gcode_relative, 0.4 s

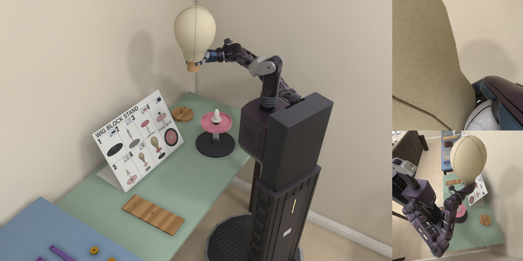R 439 72 471, -20 97 -11, 98 20 0, 40, tips 9 12 104, 18 64 105, 4 66 105, -11 69 102, -23 69 92. Base. Camera -740 923 1288, 62 -46 -64, -59 -80 0

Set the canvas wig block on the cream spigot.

G91 G1 X-51.0 Y-54.9 Z-6.3 A0.0 B-0.2 C5.9 S25.2
M100 (thumb) 1.8 0.0 0.0
M100 (little) -0.2 1.3 -0.7
